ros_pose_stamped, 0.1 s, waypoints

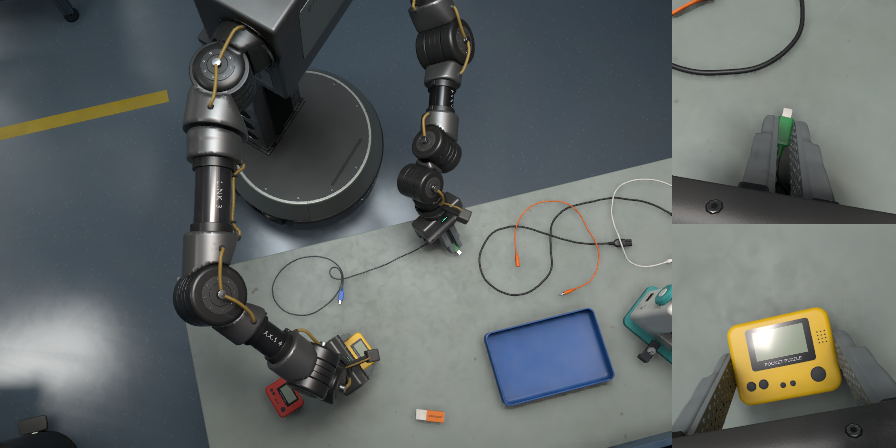R 518 -535 21, 16 39 -91, 92 -39 -1, 74. L 582 -212 17, 63 -18 -75, -28 -96 0, 11. Camera 495 -575 1436, -12 18 -98, 86 52 0
right_pose: {position: {x: 0.5182, y: -0.5351, z: 0.0213}, orientation: {x: -0.814, y: -0.538, z: -0.179, w: 0.122}}
right_gripper: {position: 0.0741}
left_pose: {position: {x: 0.5824, y: -0.2115, z: 0.0169}, orientation: {x: 0.927, y: -0.133, z: 0.348, w: 0.049}}
left_gripper: {position: 0.0108}

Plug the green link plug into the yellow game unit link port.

right_pose: {position: {x: 0.5214, y: -0.5258, z: 0.0398}, orientation: {x: -0.815, y: -0.539, z: -0.179, w: 0.120}}
right_gripper: {position: 0.0643}
left_pose: {position: {x: 0.5823, y: -0.2105, z: 0.0375}, orientation: {x: 0.926, y: -0.137, z: 0.348, w: 0.054}}
left_gripper: {position: 0.0000}
